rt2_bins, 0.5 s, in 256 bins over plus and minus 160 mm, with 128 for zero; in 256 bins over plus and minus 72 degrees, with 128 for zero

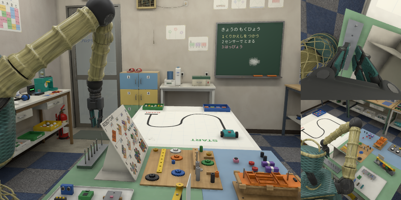R 605 -20 917, 0 1 -100, 68 -74 0, 20. Base. Camera -64 -1298 1309, 63 76 -18, 77 -64 -1

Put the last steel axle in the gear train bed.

0 145 97 221 127 128 128 201 128 128 128
